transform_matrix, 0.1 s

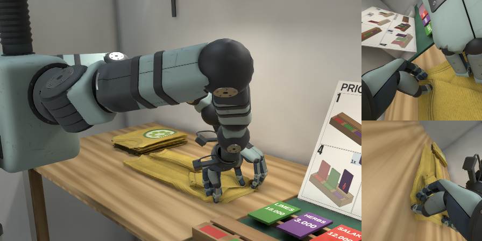R 405 -207 14, 2 4 -100, 35 94 5, 19, tips 13 22 104, 18 54 105, 4 54 104, -11 52 102. L 522 -213 15, 0 -1 -100, -35 94 -1, 19, tips 12 -21 104, 18 -52 106, 3 -52 105, -10 -52 102. Base. Camera -318 -1037 465, 59 77 -23, 78 -62 -5
right matrix: -0.938 0.346 0.022 0.405 0.347 0.937 0.041 -0.207 -0.006 0.046 -0.999 0.014; gripper: 0.019; thumb: 0.013 0.022 0.104; index: 0.018 0.054 0.105; middle: 0.004 0.054 0.104; ring: -0.011 0.052 0.102
left matrix: -0.937 -0.348 0.004 0.522 -0.348 0.937 -0.007 -0.213 -0.001 -0.008 -1.000 0.015; gripper: 0.019; thumb: 0.012 -0.021 0.104; index: 0.018 -0.052 0.106; middle: 0.003 -0.052 0.105; ring: -0.010 -0.052 0.102
base: 0.000 0.000 0.000

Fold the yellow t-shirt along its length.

right matrix: -0.938 0.348 0.017 0.405 0.348 0.937 0.035 -0.206 -0.004 0.038 -0.999 0.011; gripper: 0.012; thumb: 0.013 0.026 0.104; index: 0.018 0.049 0.105; middle: 0.004 0.050 0.105; ring: -0.011 0.047 0.102
left matrix: -0.938 -0.348 0.002 0.521 -0.348 0.938 -0.008 -0.212 0.001 -0.009 -1.000 0.012; gripper: 0.011; thumb: 0.013 -0.025 0.105; index: 0.018 -0.046 0.106; middle: 0.003 -0.047 0.105; ring: -0.010 -0.047 0.102
